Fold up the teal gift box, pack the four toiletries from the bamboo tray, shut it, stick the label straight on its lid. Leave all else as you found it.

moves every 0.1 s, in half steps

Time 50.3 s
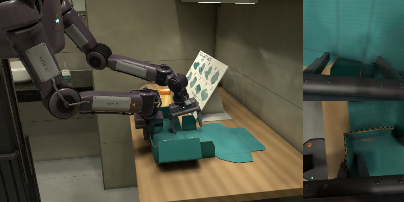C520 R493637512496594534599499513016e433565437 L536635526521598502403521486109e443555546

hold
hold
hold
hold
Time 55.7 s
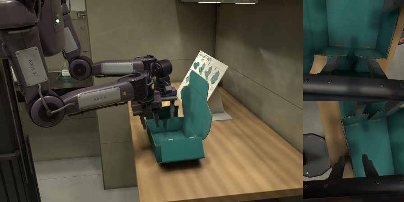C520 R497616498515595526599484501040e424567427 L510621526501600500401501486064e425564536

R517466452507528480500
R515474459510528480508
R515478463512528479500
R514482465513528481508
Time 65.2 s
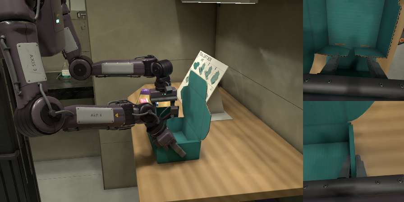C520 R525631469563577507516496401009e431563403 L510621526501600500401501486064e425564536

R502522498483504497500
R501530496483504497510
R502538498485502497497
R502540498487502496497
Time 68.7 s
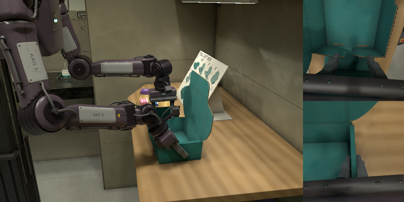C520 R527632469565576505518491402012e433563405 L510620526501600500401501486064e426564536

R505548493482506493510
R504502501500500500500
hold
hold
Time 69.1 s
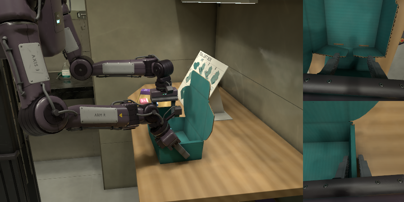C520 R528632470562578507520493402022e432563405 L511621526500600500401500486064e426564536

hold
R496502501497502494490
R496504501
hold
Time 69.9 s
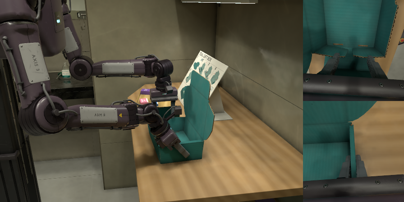C520 R528632469563577507518495402010e432563405 L511620526501600500401501486064e425564536

R504496499499504494500
hold
hold
R504500497493502495500
hold
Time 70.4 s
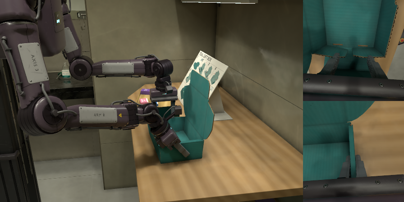C520 R528631470563577508517496402009e432563405 L510620526501600500401501486064e425564536

R504500497491502494500
hold
hold
R504508497493504493507
R504514497
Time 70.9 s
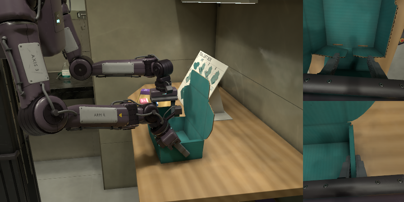C520 R528632470563577509518496402009e432563405 L510620526501600500401501486064e425564536

R504516497489504494500
R501518496
R501522496489504494500
R501528496491504494507
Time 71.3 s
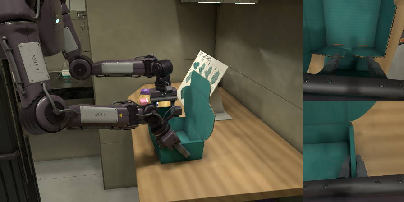C520 R529632470564577506518493402011e433563406 L510620526501600500401501486064e426564536

R501532496
R501534496491504496507
hold
hold
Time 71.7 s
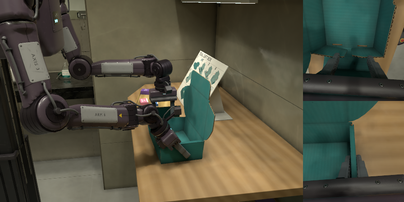C520 R529632470565576505518491402013e434563406 L510620526501600500401501486064e426564536

hold
hold
hold
hold
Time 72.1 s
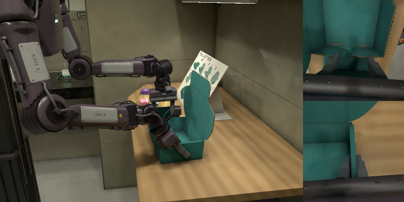C520 R529632470565576505518491402013e434563406 L510620526501600500401501486064e426564536

hold
R499532496493504495510
R501532494491504496505
R501532494489504496500
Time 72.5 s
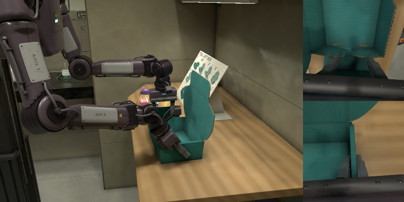C520 R529632469565576505518490402013e434563406 L510620526501600500401501486064e426564536

R500532492487506494500
R501530494488504492500
R501530496491502494500
R501530496492504491504
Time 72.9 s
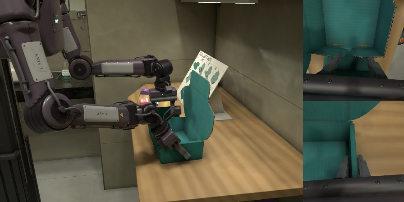C520 R529633469564577500518485403019e436563407 L510621526501600500401501486064e426564536

R501530494490504492500
R501532494490504492500
R501532494490506492500
hold
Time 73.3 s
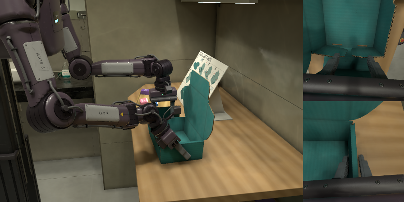C520 R529633468565576496518480404024e437563408 L510621526501600500401501486064e426564536

hold
hold
hold
hold
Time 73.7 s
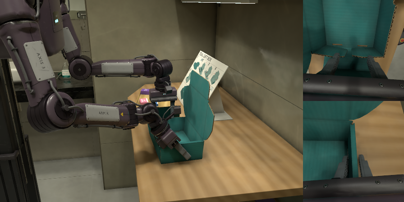C520 R529633468565576496518480404024e437563409 L510621526501600500401501486064e426564536

R501534496494504491500
R501536496
R502540498492504491500
R502542498
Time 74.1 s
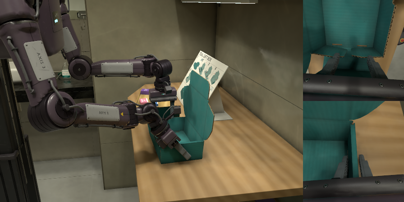C520 R529633468565576495518478404024e438562409 L510621526501600500401501486064e426564536

R501542496494504491500
hold
hold
R500528502509504494500 L514486501501498494500
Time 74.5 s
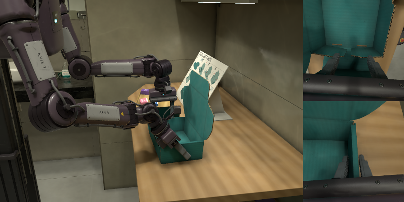C520 R529633468565576494518477404024e438562409 L510621526501600500401501486064e426564536

R501514506522504500493 L522470500502496489504
R503504506529504501500 L518464501502494487500
R507496503528504499493 L510464500501492486507
R500494502518502497493 L501464504502488479500
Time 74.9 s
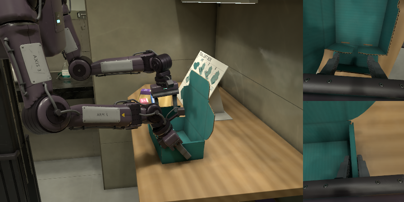C520 R529633470561579507517496402016e432564407 L514614527510599501402510481064e424565537

L495466507501484475511
R498500500501500496496 L492470512501480473500
L494474513499480472515
R498500500500500498497 L496482509494476477500
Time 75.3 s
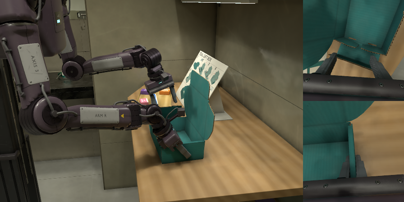C520 R529633470561578510517499401010e431564407 L513607529530595505410530468079e414566548

L497486507488472480504
R498500500500500498497 L499486504488470480500
R498500498500500498497 L497488505488470482504
R498500498500500498497 L497490505486470482500
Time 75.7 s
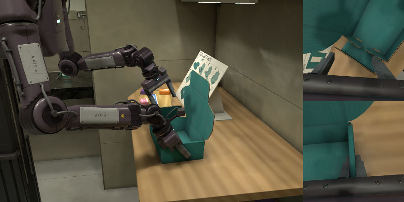C520 R529633470561578510517499401009e431564407 L513604530542590506425539446087e408564558

R498500498500500498497 L496492503486472480504
L496492503488472480500
L496492503488470482504
L498494502486470482500
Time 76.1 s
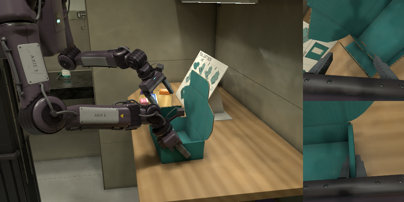C520 R529633470561578509517499401009e431564407 L513602531553584508445542428095e405560571

L499496504487470484504
L499496504484470489500
L499494504480470493504
L498496502479470496500
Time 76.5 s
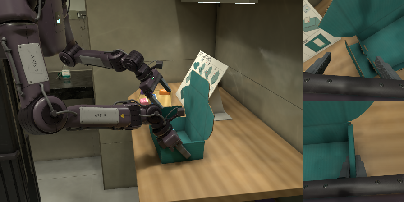C520 R529633470561578509517499401009e431564407 L513601532558580511467536412103e404558574

R500500500 L501496504479470496504
L501496504479470496500
L503496506481472495500
L503498504487482498500e500502492
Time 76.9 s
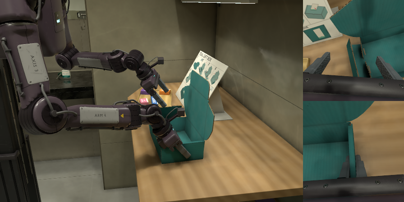C520 R529633470561579509517499401009e431564407 L514600533559580511489521403107e402560570

Le508494509
L498500500500498500503e511492516
L500500502491490498500e505500503
L503498504483478497500
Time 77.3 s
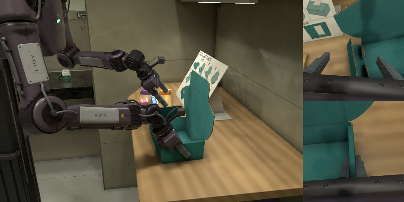C520 R529633470561579509517499401009e431564407 L514601534558580511496517402110e403559572

L503498504477474498500
L504498501473476497500
L504506501469484498500
L507514505467492500500
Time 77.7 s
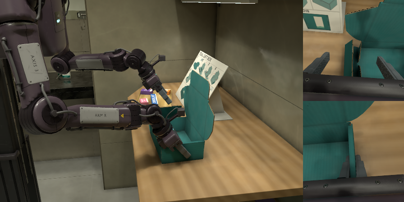C520 R529633470561579509517499401009e431564407 L516601534558581505513497401110e397564560

L507524507464496501500
L507532507463496499500
L507540507464494501500
L507538505465496500500
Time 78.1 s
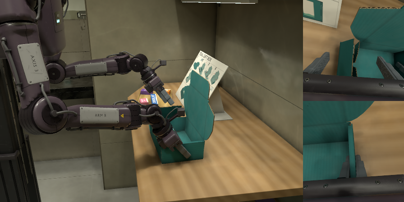C520 R529633470561579510517499401009e431564407 L518608536558580484517469406110e397567536

L504524501478498500500
hold
L498498500498500500500
hold
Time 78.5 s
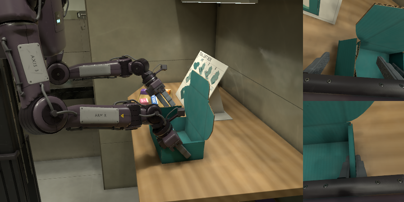C520 R529633470561579510517499401009e431564407 L518611536558578476517460410110e401567531

hold
L502540500494502501500
L504576499489506504500
L504570499487506505500
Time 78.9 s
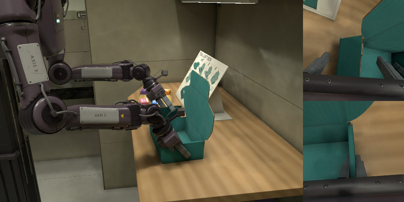C520 R529633470561579510517499401009e431564407 L519620536557577472516456412110e404567532

L503544493487506505500
L501520482491504504500
L501502471
L501484471
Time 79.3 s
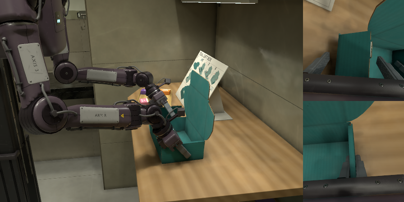C520 R529633470561579510517499401009e431564407 L520626532554576465515450415110e408567533

L502470477
L503464473
L504466469500500500493
L503468463
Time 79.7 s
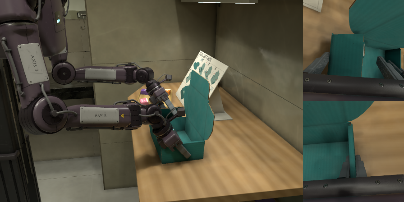C520 R529633470561579510517499401009e431564407 L521619526554577465515450415110e407567529

L505472460
L504484467
L502494477
L499502492500500500493
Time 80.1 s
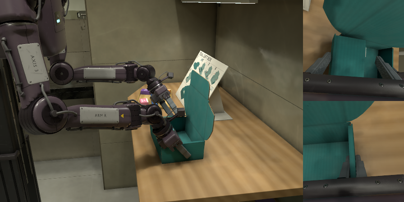C520 R529633470561579510517499401009e431564407 L522615519554577465515450414104e406567527

L497504505
L497502507500500498493
hold
L498500500500500500493
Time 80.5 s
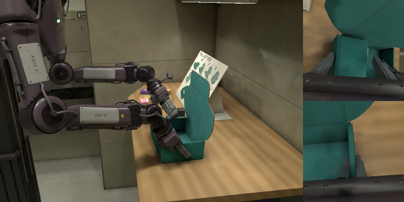C520 R529633470561579509517499401009e431564407 L522616520554576465515450414090e406567527

hold
L500500500502500500493
L500504500514500499500
R498500500 L500510500528498499493
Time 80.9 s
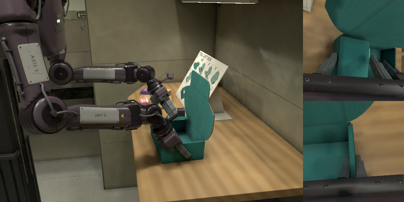C520 R529633470561579509516499401009e431564407 L522617520554578469515455412076e405567529

L498516498536496497500
L496518499538496497493
L496520499536498497500
L496522501534498498500
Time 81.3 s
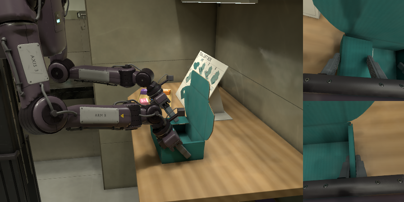C520 R529633470561579509516499401009e431564407 L522621520556583492516480403063e403567542

L496516503524498498500
hold
hold
hold
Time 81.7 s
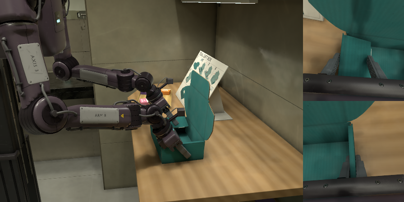C520 R529633470561579509516499401009e431564407 L522623521557582502517490402063e405567548

L498516502510500500493
L497530507520500500500
L496532513516500499500
L495530515508500499500
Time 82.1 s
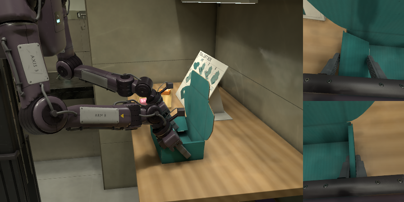C520 R529633470561579509516499401009e431564407 L522627522557582509517500401063e408566550

L493522520508500500500
L495512519510500500493
L496504513508500500500
L497500505504500499493
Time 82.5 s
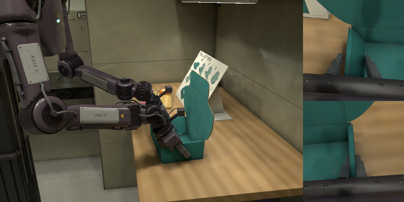C520 R529633470561579510517499401009e431564407 L521631525557581514517505402049e409566552

hold
L498498502500500500493
hold
L498498502500498500493
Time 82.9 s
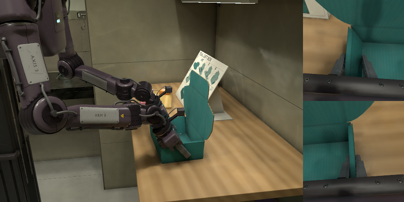C520 R529633470561578510517499401009e431564407 L521631525557581514516506401036e409566552

hold
L500498500500500500493
hold
hold
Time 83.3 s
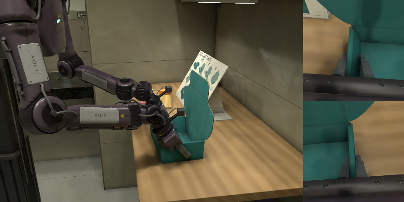C520 R529633470561578510517499401009e431564407 L521631525557581513516505401027e409566552

L497498507503500495490
L496498511504500491490
L496500513506498491490
L498500513506498491490
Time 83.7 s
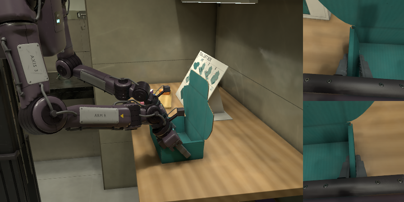C520 R529633470561578510517499402009e431564407 L521630526561579512516503401022e407566553

L500502510507498493490
L500502510509498496490
L500502508510498498491
L500502508508498500491
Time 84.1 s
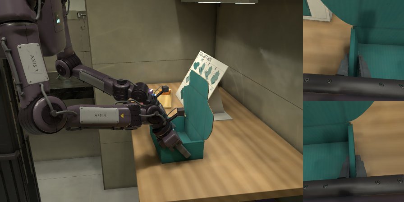C520 R529633470561578510517499401009e431564407 L521630526563577513516503401018e406566554

L499502506508498500491
L497504507510496500492
L497504507510496500492
L499504506508498500492
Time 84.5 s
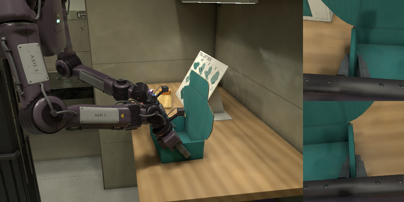C520 R529633470561578510517499401009e431564407 L521630527563577513516504401016e406566554

hold
hold
hold
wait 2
L499500504504498499500
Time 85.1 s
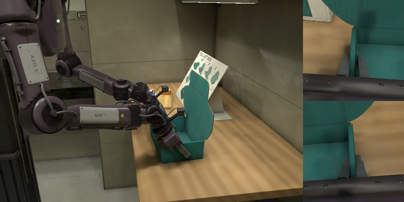C520 R529633470561578510517499401009e431564407 L521630527563577513516504401015e406566554

L499498504502498500500
L498496502500498500493
L498496502498498498494
L498498502504498499494
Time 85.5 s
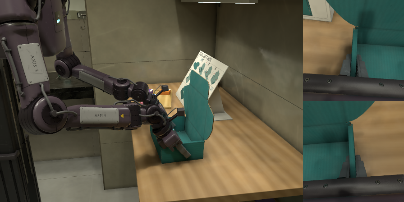C520 R529633470561578510517499401009e431564407 L521630527563577511516500401011e405566554

L498500500513498502495
L498502502516500501495
L497506505514500501500
L497506505513498502500
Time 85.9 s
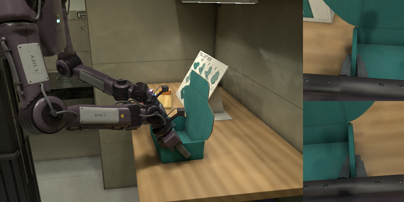C520 R529633470561578510517499401009e431564407 L521630527563576515516506401010e407565554

hold
hold
hold
hold
L498510502506498501506
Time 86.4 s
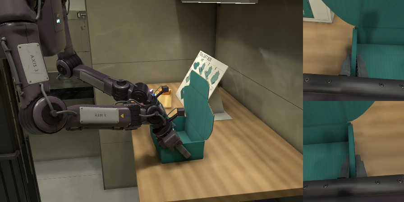C520 R529633470561578510517499401009e431564407 L521630527563576515516507401011e407565554

L498516502
L498520502
L498524502
L498530502
